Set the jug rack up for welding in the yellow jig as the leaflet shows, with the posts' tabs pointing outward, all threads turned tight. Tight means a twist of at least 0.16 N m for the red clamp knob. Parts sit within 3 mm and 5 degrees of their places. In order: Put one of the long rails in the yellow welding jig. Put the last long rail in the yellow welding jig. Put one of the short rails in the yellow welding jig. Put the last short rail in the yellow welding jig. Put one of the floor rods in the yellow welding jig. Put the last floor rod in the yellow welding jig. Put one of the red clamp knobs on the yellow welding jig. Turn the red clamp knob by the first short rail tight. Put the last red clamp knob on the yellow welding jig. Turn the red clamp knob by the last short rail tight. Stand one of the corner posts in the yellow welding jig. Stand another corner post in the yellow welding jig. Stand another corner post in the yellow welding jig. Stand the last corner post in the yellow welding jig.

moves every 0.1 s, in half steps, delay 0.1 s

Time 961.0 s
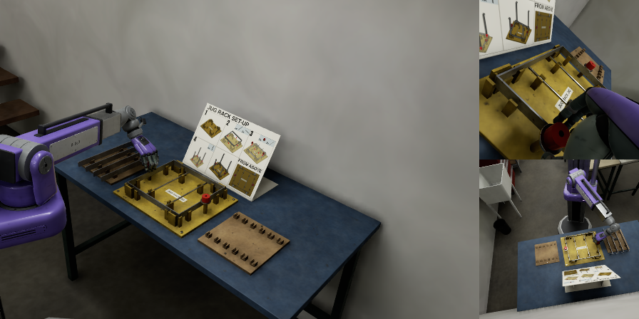C530 R426757667499600500588500453039t515520621i521575623m504575623r487575619l472576607e393702654

R500498496500386500500
R500498496502386501500
R499496497502388501500
R499496497504392500500
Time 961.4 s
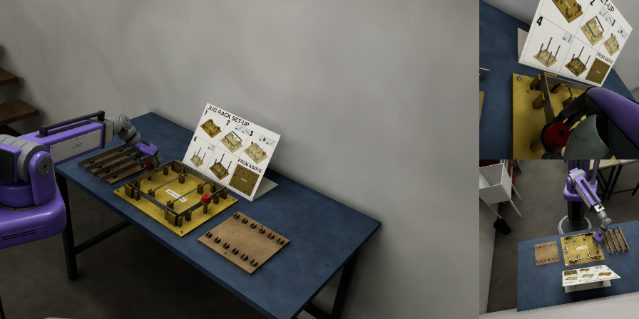C530 R426757667499600498596501528040t515520621i521575623m504575623r487575619l472576607e392701633

R502498496504394500500
R503498497503398499500
R503498499502400501500i499499501
R503498499502396501500
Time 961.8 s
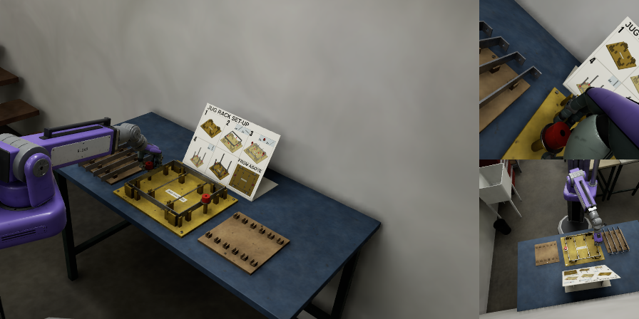C530 R426757667500600499553501585040t515520621i521575623m504575623r487575619l472576607e402701621

R504496500503390503500
R503496499503388503500i500498500
R502496501501386503500i500498499
R502498501501386503500i501499499
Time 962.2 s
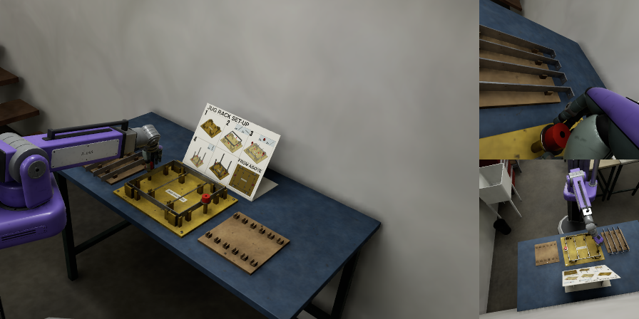C530 R427757667501600499484501599040t515520621i520575624m504575623r487575619l472576607e419701621

R502498501501388503500
R500498500501388503500i500501500
R501496498499388502500i500501500
R501496498497388501500
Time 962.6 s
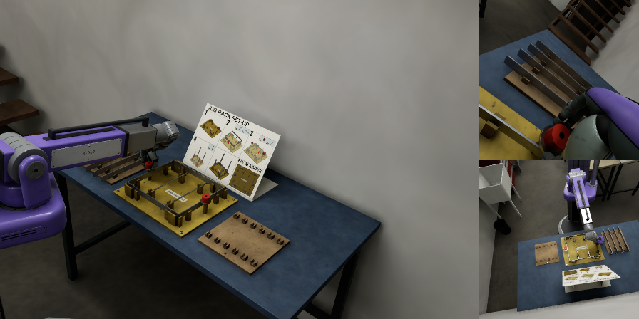C530 R427757667501600500419501559039t515520621i521574623m504575623r487575619l472576607e435702635

R500496500497388501500t500501501i500498500m500498500r500498500l500497500
R500498500497386501500t500504501i500496500m500495500r500495500l500494500
R500498500498396504500i500496500m500495500r500495500
R500496500498434504500t500505500i500499500m500495500r500495500l500494500
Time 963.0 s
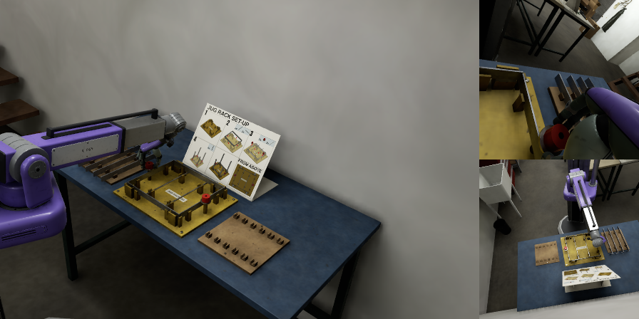C530 R427757667501600501401501487037t515521622i521573623m504573623r487573619l472573608e439702654

R500496500497474501500t500500499i500502500m500495500r500495500l500493500
Rm500495500r500495500
Rt500502500i500501500m500499500l501499500
R501500498500500500500t500510499i500495500m500498499
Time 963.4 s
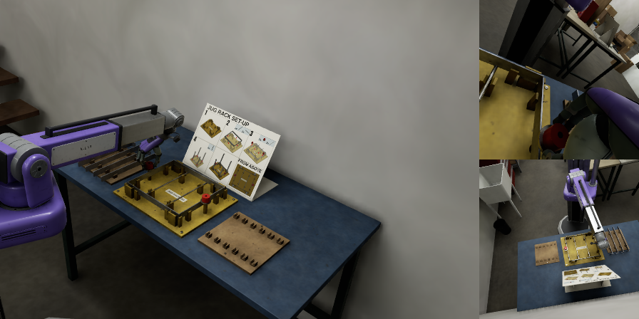C530 R427757668500600500409500459033t515523622i521573623m504568623r487567619l472565608e437702662

hold
Rt500509498m500497499r500499500
R499498497t501508498i500496499m500495499r500498500l500498500
Rt501509498i500495499
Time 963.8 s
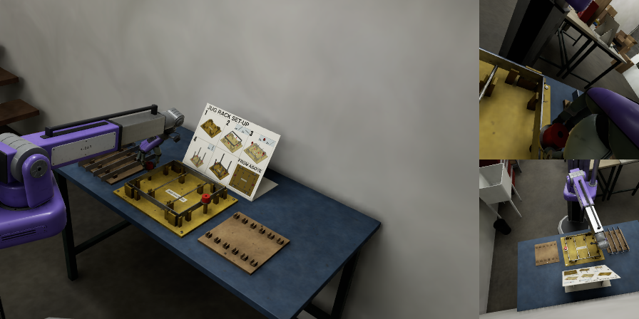C530 R427757668500600500409500459026t515527622i521570623m504567623r487564619l473566608e437702662

Rt501510497i500495499
R499500497t501511497
R499500497500506500500t501513497i500495500
R499500497500542500500t501514496i500495499m500496499
R500500496501582498500t502515495i499494499m500495498r500499500
R500500496501606498500t502517494i499492498m500493498l500499500
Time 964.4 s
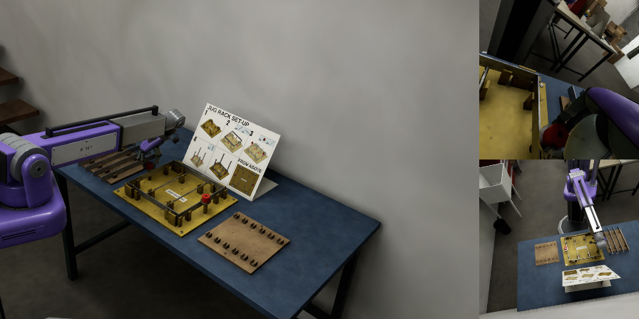C530 R427757668500600499403500475025t514527622i521569623m504566623r487563619l473564608e438702660

R500500496502614501500
R500500496502614501500t503519494i500491499r500499500
R498500495502614501500t503520493i500491498m501493498
R497500497501614498500t503522493i500490498
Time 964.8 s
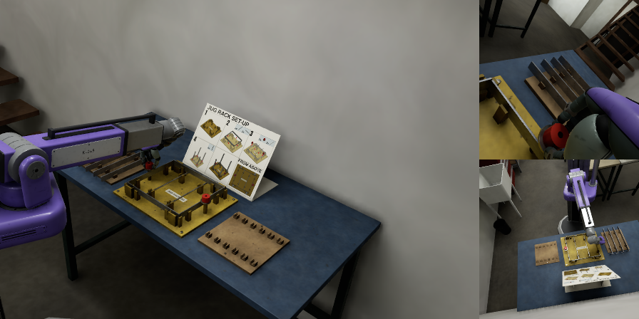C530 R427757668500600499412500548024t514528622i521568623m503566623r488562619l473564608e438702641

R497500497501614498500
R499498497500482500500
hold
Rt507521492
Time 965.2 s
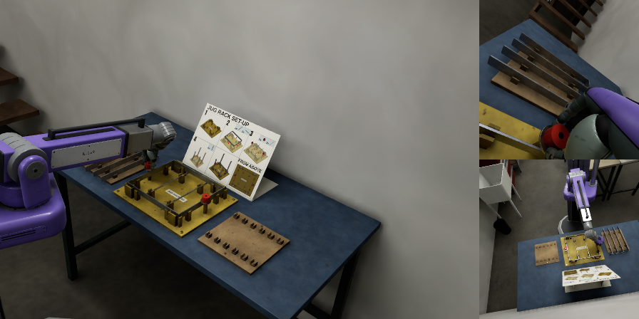C530 R427757667501600499429501571024t514528622i521568623m504566623r488561619l473563608e431701629

hold
Rt502521492
R499498497500502500500t502522492i499489498
R499498497500516500500t502523491m501492497
R499498497500530500500
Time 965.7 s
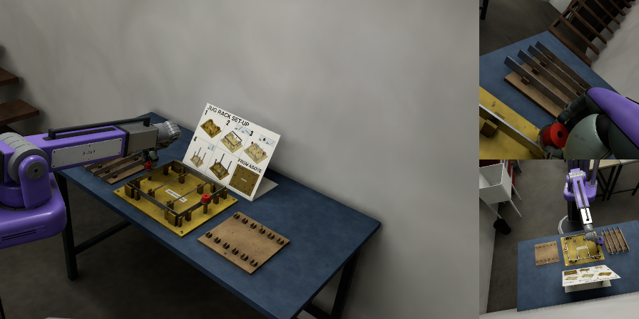C530 R427757668500600500425500566024t515528622i521568623m504566623r488561619l473563608e435702633

R497498497500538500500i499488497
R499498497500538500500
R499498497500526500500
R499498497500512500500
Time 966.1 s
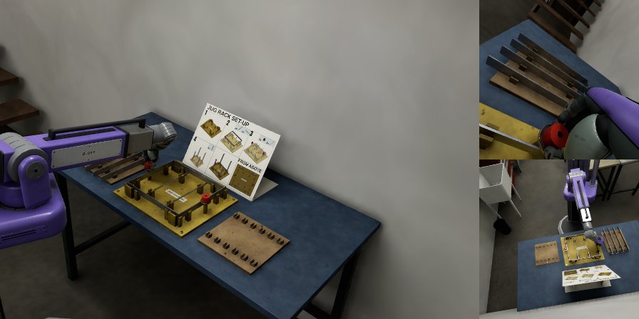C530 R427757667500600500442500581024t514528622i521568623m504566623r488561619l473563608e431701628

hold
hold
R499498497500516500500t505524490
R499498497500532500500t505525490m500491497
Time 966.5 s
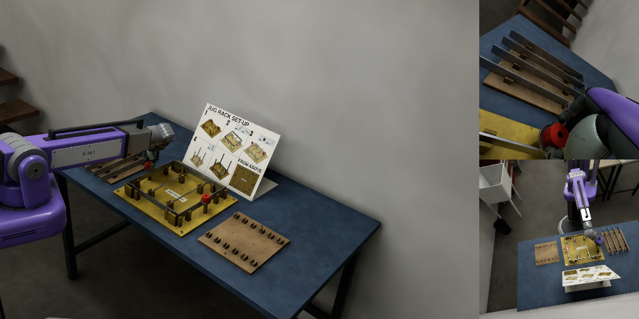C530 R427757667500600500446500584024t514528622i521568623m504566623r488561619l473563608e430701627

R499498497500540500500i500487497
R496498498500538500500
R498498499500526500500
hold
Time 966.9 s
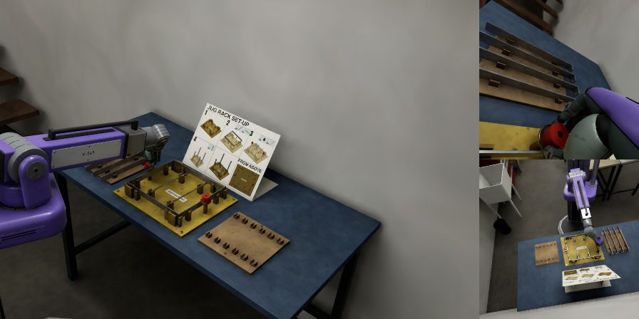C530 R427757667500600500467500594023t515529622i521568623m503566623r488561619l473563608e425701623

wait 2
Rt502513496i499493499m501495499
Rt501500500i500501500m500501500
Rt500499500r500501500l500501500
hold
R499498497t500500499i500501500m500501500r500502500l500502500
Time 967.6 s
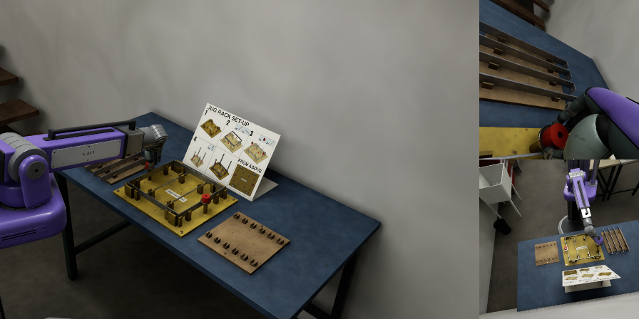C530 R427757667500600500471500596027t515526622i521569623m503567623r488561619l473564608e423701623

Ri500502500m500502500r500502500l500502500
Rt501496500i500505500m500506500r500506500l500506500
Rt501493500i500507500m500508500r500510500l501508500
Ri500505500m501506500r500510500l500510500
Rt500497500i500502500r500507500
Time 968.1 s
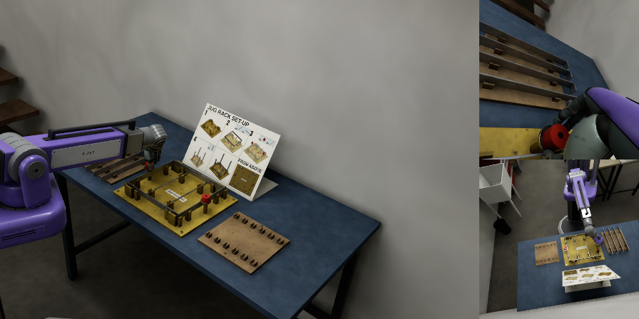C530 R427757667500600500471500596038t515521622i521575623m503574623r487570620l473571608e423701623

Ri500499500
Rt500501500
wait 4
R498496499
R496496500501492498500
R498496499500454500500
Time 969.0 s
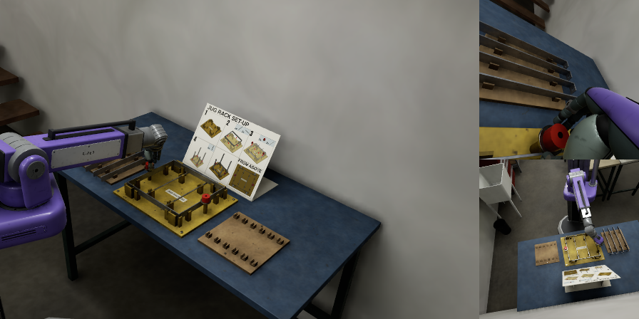C530 R427756667500600500471500596040t515520622i521575623m504575623r487575620l473577607e423701623

R499498497500414500500
R503498499500388500500
R501500498500382500500t500502500i500499500m500498500r500498500l500498500
R503498499499378502500t500505500i500495500m500495500r500495500l500495500
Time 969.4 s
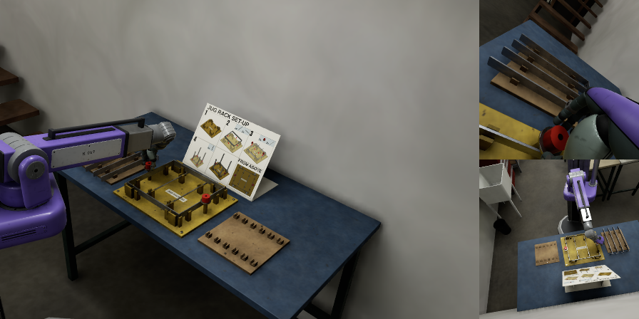C530 R427756667501600500431501572040t515520622i521575623m504575623r487575620l473577607e432701631

R503498499499386502500r500495500
R503496499499426502500t500504500i500496500m500495500r500495500l500495500
Rt500504500i500496500m500495500r500495500l500493500
Ri500496500m500495500r500495500l500493500
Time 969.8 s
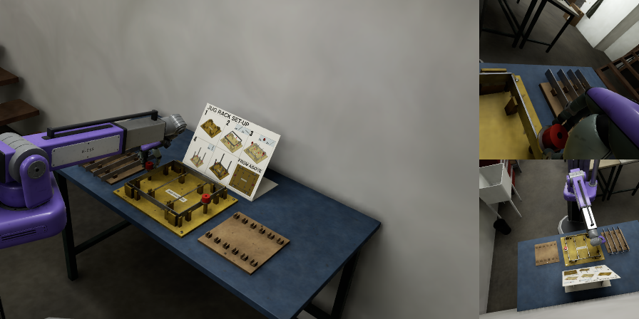C530 R427756668501600501400501509030t516525622i521570623m504570623r487570619l473571607e440702649

Rt499499500i500495500m500495500r500495500l500494500
Rt500501500i500499500m500499500r500496500l500498500
Rt501511497i499495499m500498499
R499500497500506500500t502521493i499491498m500496498
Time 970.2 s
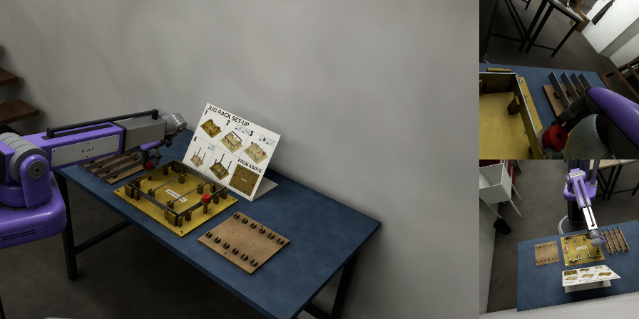C530 R427756668500600500400500506027t515525622i521568623m504566623r487563620l473564607e440702649

R499500497500544500500t502525491i499487497m500494497
R499498497500588500500t503523492
R497498497500614500500t503523492m500493498r500499500l500499500
R499498497500486500500
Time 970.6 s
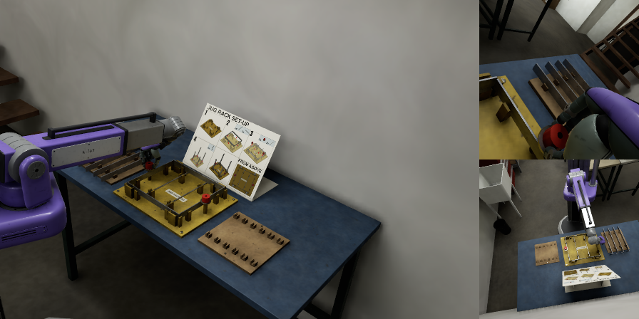C530 R427756667500600499409500542024t515528622i521567623m504566622r487562619l473564607e439702642

hold
hold
hold
hold
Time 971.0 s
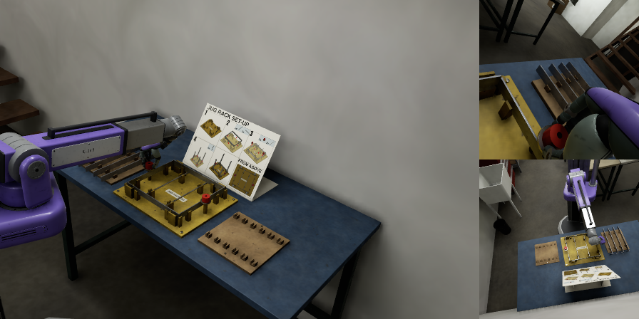C530 R427756668500600500404500527024t516528622i521568623m503565623r488562619l473564607e439702644

R499498497500516500500
R499498497500532500500t501524491i500486497
R499498497500540500500
R498498499500538500500
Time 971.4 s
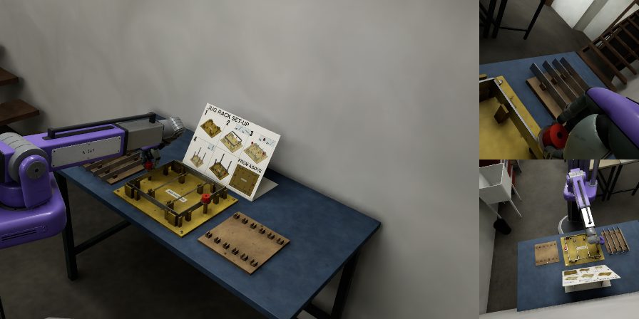C530 R427756667500600499408500540024t515528622i521567623m504566623r488562619l473564607e439702642

R498498499501526498500
hold
hold
hold
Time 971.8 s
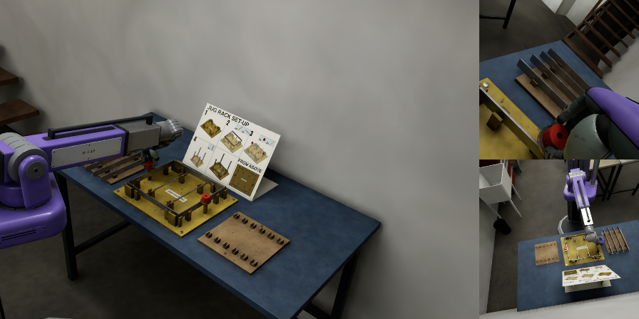C530 R427756667501600499415501553024t515528622i522567623m504566623r488562619l473564607e437701637

R498498499502514501500t503526490i499485496m501492497
R498498499502530501500t504526490
R498498499500540500500
R498498499500538500500
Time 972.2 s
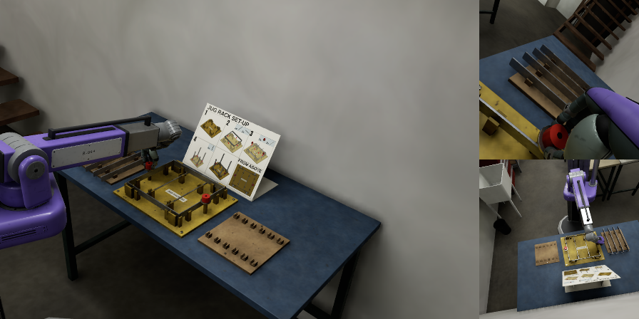C530 R427756668500600500423500564024t514528622i522567623m504566623r488562619l473564607e435701634

R498498499500524500500
hold
hold
hold
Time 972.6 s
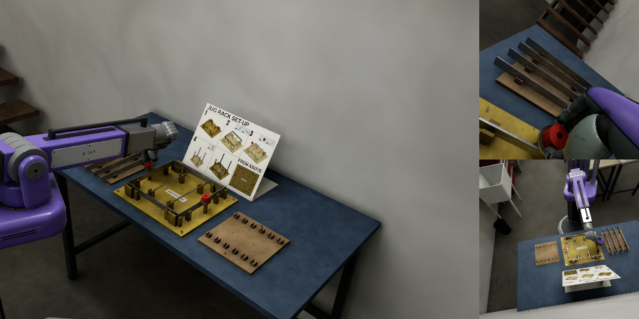C530 R427756668500600499433500574024t515527622i522567623m504566623r488562619l473564607e433701631

Rt502514496i499493499m500496499
Rt500500499i500501500m499500500
Rt500499500m500501500r500501500l500501500
hold
Rt500501500i500501500m501501500r500502500l500502500
R499496497t500501500m500502500r500502500l500502500
Rt500496500i500505500m500505500r500506500l500506500
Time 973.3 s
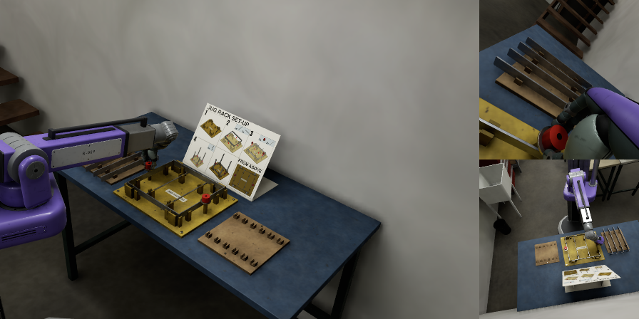C530 R427756668500600499433500574028t514524622i522568623m504567623r487563619l472565607e432701631

Rt501494500i500507500m500507500r500510500l500508500
Rt501494499i499505500m500506500r500510500l501507500
Rt501498500r500507500
Rt500501500l500503500
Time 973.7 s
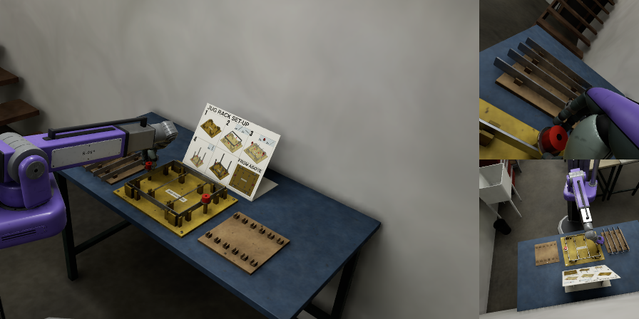C530 R427756668500600499433500574040t515519622i521574623m504574623r487573620l473573608e432701631

R501498498500502500500l499503500
Rl499503500
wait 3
R499500497
R497502497503492499500
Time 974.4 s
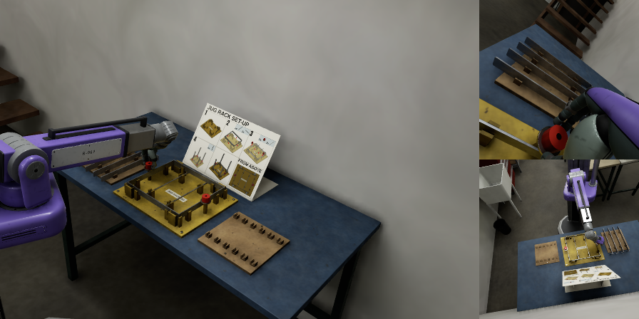C530 R427756668500600499433500574039t515520622i521575623m504575623r487575620l472577607e432701631

R497502497503454499500
R500500496500412500500
R503498499500388500500
R503498499500382500500t500502500i500498500m500498500r500498500l500498500
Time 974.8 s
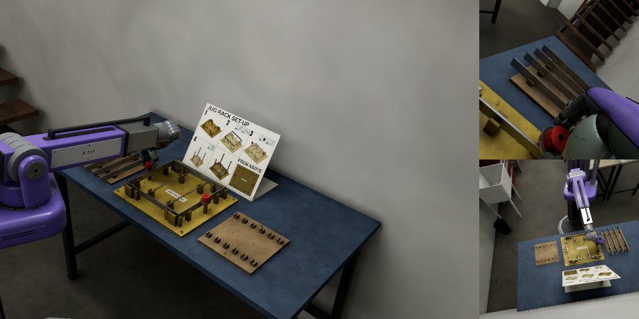C530 R426757667501600500415500552039t515520622i521575623m504575623r487575620l472577607e436702636

R503496499498382499500t500505500i500494500m500495500r500495500l500494500
R503496499497388501500t500505500r500495500l500496500
R501496498497424501500t500505500i500494500m500495500r500495500l500494500
Rt500504500i500494500m500495500r500494500l500493500
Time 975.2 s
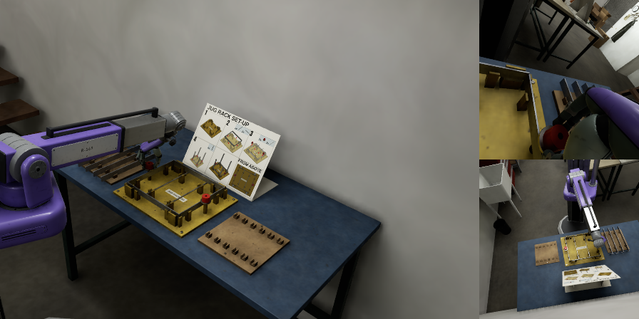C530 R427757667501600501403501476031t515524622i521570623m504571623r487571620l472572607e438702657

Rt500499500m500495500r500494500l500493500
Rt500499500i500499500m500495500r500494500l500494500
Rt500506498i500494499m500499499r500494500l500496500
Rt501518495i500489498m500497499
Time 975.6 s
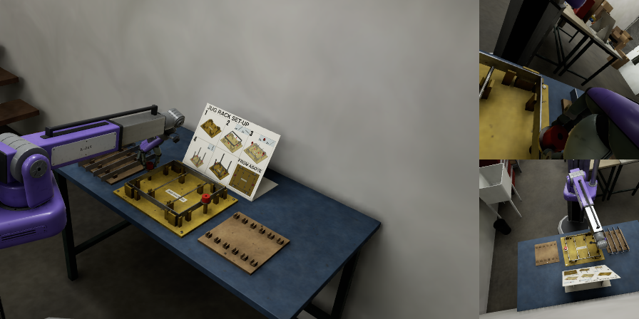C530 R427756667500600500407500463028t515524622i521567623m504566623r487564620l472565608e437702660

R501498498500506500500t502522493i500487497m500496498
R501498498500542500500m500495498
R499498497500582500500i499486497m500494498l501499500
R499498497502606501500
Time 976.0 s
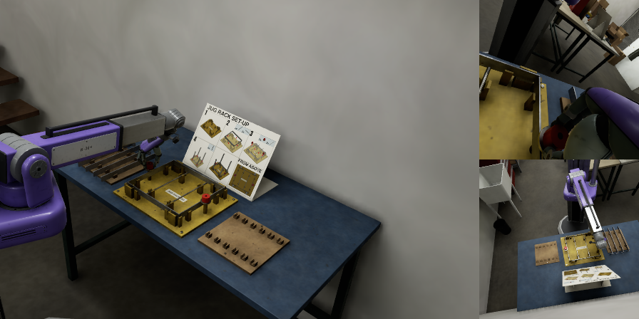C530 R427756667500600500404500472024t515527622i522566623m504567623r487560620l472562608e438702658

R496498498502610501500t503521493i499485497m500493498
R498498499502612501500t503524491i499484496m500492497
R498498499501612498500t504526490i499484496
R498498499501612498500
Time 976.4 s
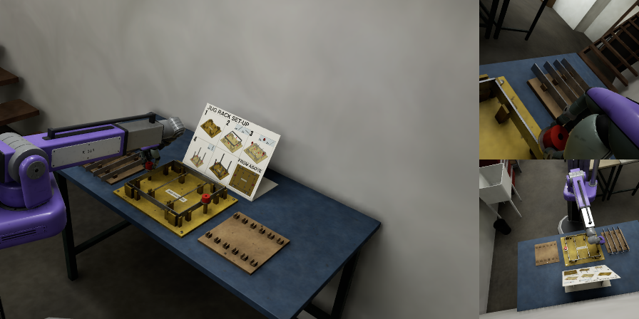C530 R427757667500600500410500544024t514527622i522565623m504566623r487560620l473561608e438702639

R501498498500486500500
hold
hold
hold
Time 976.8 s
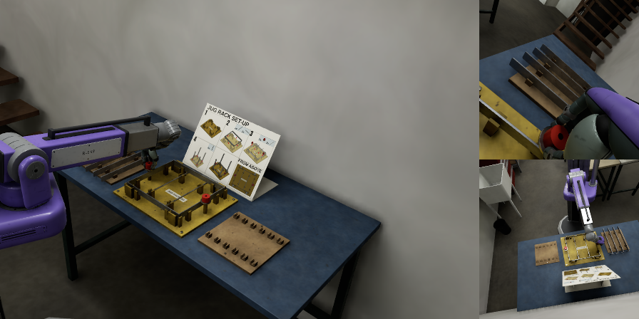C530 R427757668500600499418500557024t516527622i522566623m504566622r487560620l473561608e436702636

hold
R499498497500514500500
R499498497500530500500t502526490i498482496
R499498497500540500500
